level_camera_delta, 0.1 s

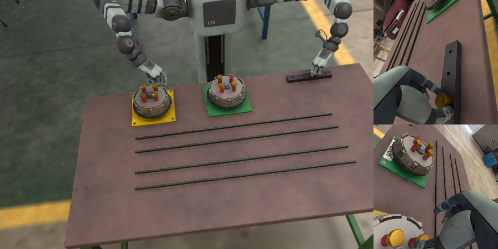R -199 894 949, 0 100 1, 91 0 -41, 35, tips 12 6 105, 12 72 106, 5 36 62, -9 34 55. L 492 1021 1083, 0 100 1, 68 0 74, 14, tips 13 -20 104, 13 -57 106, 5 -37 62, -8 -34 55. Base. Camera 1052, -7 78 63, 100 9 0

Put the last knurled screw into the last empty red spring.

R500500500500500500501t500500500i500500500m500500499r500500499 L500500500500500500495t500497500i500505500m500500500r500500500 B500500500
